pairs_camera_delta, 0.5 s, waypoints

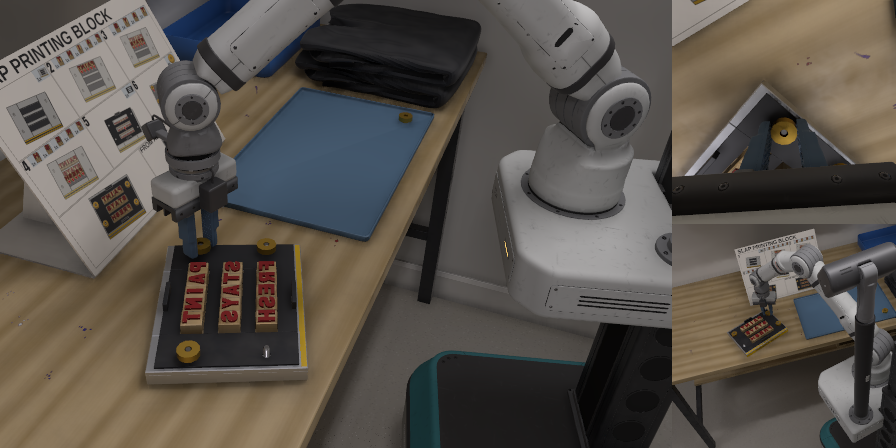R -191 26 988, -5 81 58, 62 -43 65, 26. Camera 655, 5 -81 -59

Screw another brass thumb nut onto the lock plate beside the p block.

position x=+0 y=+0 z=+0 rotation rx=-3.2 ry=+55.4 rz=+40.2 grip=-9
